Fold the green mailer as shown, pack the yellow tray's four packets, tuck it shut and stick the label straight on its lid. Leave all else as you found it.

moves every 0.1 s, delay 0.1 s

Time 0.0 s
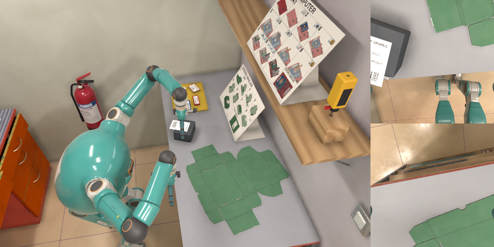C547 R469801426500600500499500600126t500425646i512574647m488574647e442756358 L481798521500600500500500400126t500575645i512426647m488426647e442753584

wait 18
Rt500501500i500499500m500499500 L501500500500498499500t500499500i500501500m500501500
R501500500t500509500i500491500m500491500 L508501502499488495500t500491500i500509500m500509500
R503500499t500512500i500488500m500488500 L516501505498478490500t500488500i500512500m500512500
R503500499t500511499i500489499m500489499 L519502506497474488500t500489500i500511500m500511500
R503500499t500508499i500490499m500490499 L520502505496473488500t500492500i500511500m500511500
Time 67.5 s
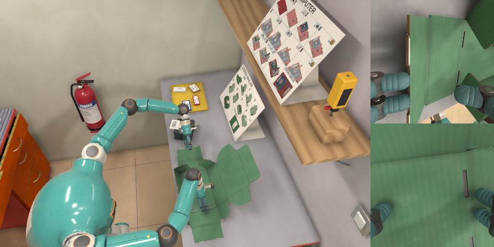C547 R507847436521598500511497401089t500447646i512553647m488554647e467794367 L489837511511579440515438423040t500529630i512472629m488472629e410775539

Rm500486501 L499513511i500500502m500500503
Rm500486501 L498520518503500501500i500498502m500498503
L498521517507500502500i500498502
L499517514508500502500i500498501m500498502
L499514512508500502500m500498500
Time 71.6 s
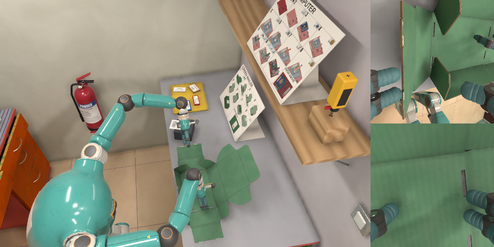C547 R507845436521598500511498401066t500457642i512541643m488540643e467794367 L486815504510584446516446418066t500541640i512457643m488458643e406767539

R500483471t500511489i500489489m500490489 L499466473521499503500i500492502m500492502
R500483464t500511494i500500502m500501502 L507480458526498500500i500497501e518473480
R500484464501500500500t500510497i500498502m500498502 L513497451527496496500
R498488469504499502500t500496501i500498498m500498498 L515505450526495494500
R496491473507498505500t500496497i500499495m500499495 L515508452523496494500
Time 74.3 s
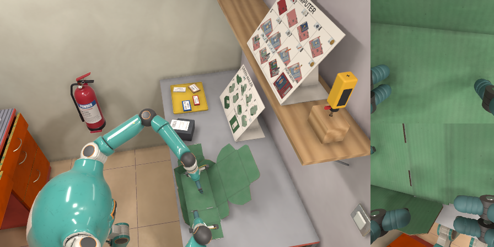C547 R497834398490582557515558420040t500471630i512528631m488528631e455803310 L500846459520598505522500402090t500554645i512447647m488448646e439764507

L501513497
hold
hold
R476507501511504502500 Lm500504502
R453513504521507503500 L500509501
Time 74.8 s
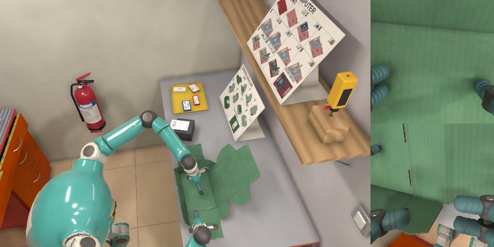C547 R495834399490580559514560421040t500471630i512528631m488528631e455803310 L501848458520598506522502403091t500554645i512447647m488445645e440765506

R453511514520507503500 Lt500500501m500504502
R467505528515505502500 Lm500505502
R491499532508502501500 L499510502m500506502
R511493528 Lm500507502
R523490524500500501500 L500511501
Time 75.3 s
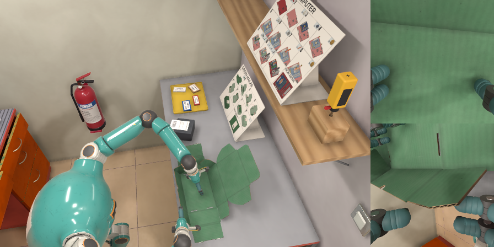C547 R479837410494561579506579439040t500471630i512528631m488528631e445814300 L500848458520598507522502403092t500554646i512447647m488445646e440765506

R527490522 Lm500507502
R526493525499498500500
R523498529498497500500 L500512501m500508502
R521503531497496499500i500498500 Li500501500m500505501
R516508531496496499500i500498500 Lt500496500i500503500
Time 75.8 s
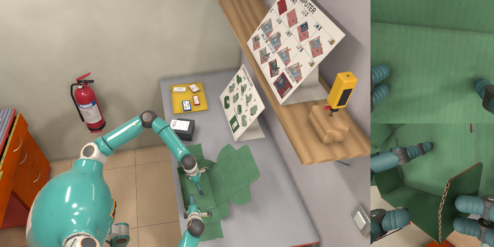C547 R492833424491563577507578437041t500471630i512529631m488528631e456814317 L500848458520598507522502403091t500554646i512447647m488445646e440765505

R505510532494495499500 L500513501t500493500i500506500m500507501
R492512532493495499500
R481513527494496498500 L499513503t500495500i500502500m500508501
R477514520496497499500 L499513503t500497500i500499500m500507501
R485509511498498500500 Lt500498500i500498500
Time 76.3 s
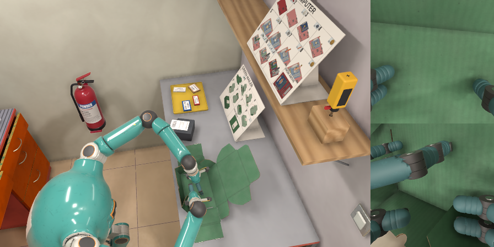C547 R489839440486571569515570430040t500471630i512527631m488528630e463812334 L501848458520598506522502402088t500553645i512452647m488443645e440766505

R496504504i500501500 Li500497500m500506501
Lt500499501
R504499497 Li500498500m500505502
R518491484503503501500 Lt500499501
R530484470507506501500
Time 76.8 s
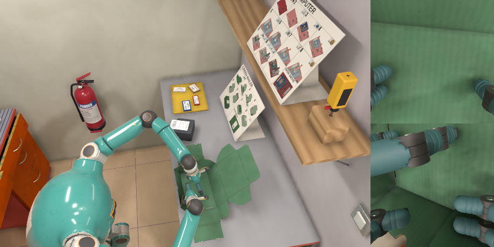C547 R487840441485572568515570430040t500471630i512528631m488528630e463813336 L501848458520598506522501402090t500554645i512449647m488444645e440766506

R516483459509507501500 Lt500499500i500499500
R496484456508507502500 Lm500504501
R502481462
R521480471500499500500
R534498472496495500500 Li500499500
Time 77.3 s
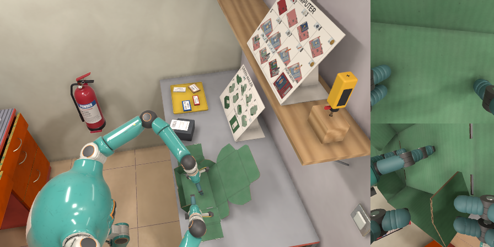C547 R494829419492563577507578438040t500471630i512528631m488528630e456813316 L501848458521598506522502402091t500553645i512448647m488443645e440766506

R540519471495493500500 Lt500500501
R546524480496495500500
R551522490497498499500
R545518499498496492500
R534516504500491484500
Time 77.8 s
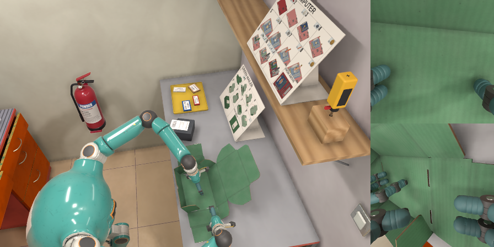C547 R518837408486567573514574434040t500471630i512528631m488528630e461810326 L501848458521598506522501402091t500554645i512448647m488444645e440766506

R527514507502487479500
R523513509502485475500
R521513509503484474500
R519513509503485475500
R513509506502491484500
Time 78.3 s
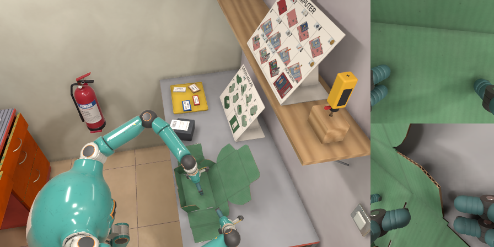C547 R531844411496568573560560447040t500471630i512528631m488528630e465809339 L501848458521598506522501402091t500554645i512448647m488444645e440766506

R506504502500497494500
hold
R501503500500500500500m500502501
Rm500503501
R500502502
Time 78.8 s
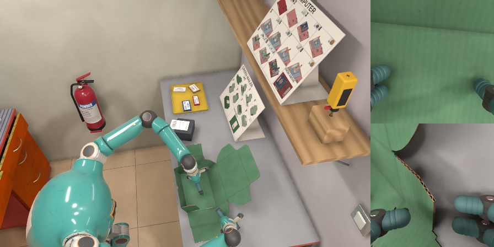C547 R533845412500568573569553451040t500471630i512528631m488526630e465810341 L501848458521598506522501402091t500554646i512448647m488444645e440766506

R495500517
R489498532501500501500m500503501
R483491525502501501500
R479483506503503501500m500499500
R474483499503503501500
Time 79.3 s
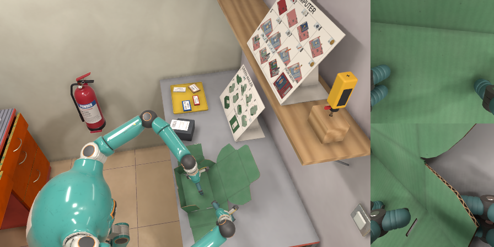C547 R527842421500567574568554450041t500471630i512528631m488530631e465811341 L501848458520598506522501402091t500554646i512448647m488444645e440766506

R472487504
R474490514498499499500m500497499
R478492522494498498500
R484497528492498498500i500499500
R490502531491499497500
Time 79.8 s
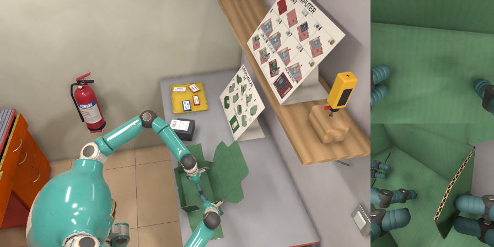C547 R513835428502570571569551448041t500471630i512530631m488528631e463811332 L501848458521598506522501402091t500554646i512448647m488444645e440766506

R497508531492502497500i500497499m500501500
R503513530493507498500
R508517528495513499500
R509520528497517500500
R507513518499513500500 L500513501
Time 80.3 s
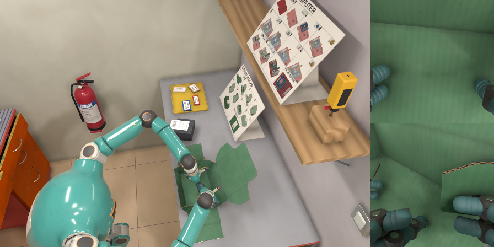C547 R514840442511578561564542435039t500472629i512527630m488528631e466807346 L500848458521598506522501402091t500554646i512448647m488444645e440766506

R504505506
hold
R501501498500499500500i500500501
R496493487501490500500i500501501
R491485473502480500500
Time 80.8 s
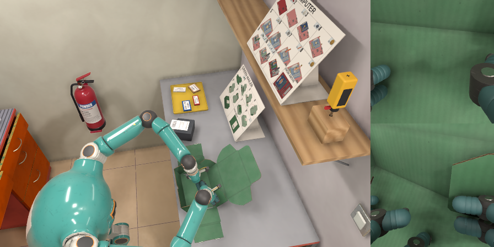C547 R515842445516579560558541430040t500471630i512527630m488528631e466808349 L501848458521598506522501402091t500554646i512448647m488444645e440766506

R495484461506483502500
R500486454511490504500 L500513502500500501500
R503481457510497504500 L500513502
R502476467506501504500
R501483480501505509500
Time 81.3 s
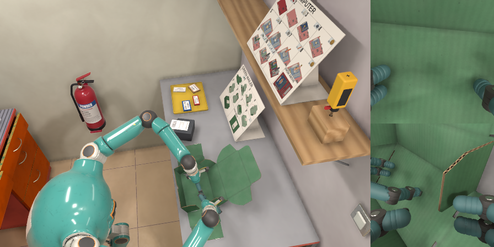C547 R512831425501570572568552448040t500471630i512527631m488528631e463809331 L501848458521598506522501402091t500553646i512448647m488443645e440766506

R501497490498510516500
R503504495497513521500
R503507496496514523500
R503508497496514523500
R502508495496514522500
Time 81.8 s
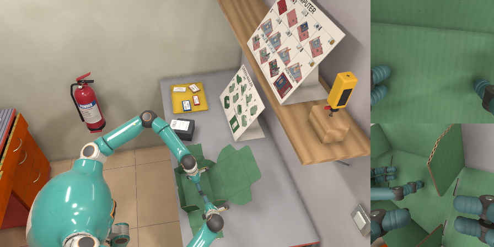C547 R512830419492571570535568435040t500471630i512528631m488528631e463806329 L501848458521598506522501402091t500554646i512448647m488444645e440766506

R492510485493510514500
R482512475490505505500
R485508480493502501500
R495503493
hold
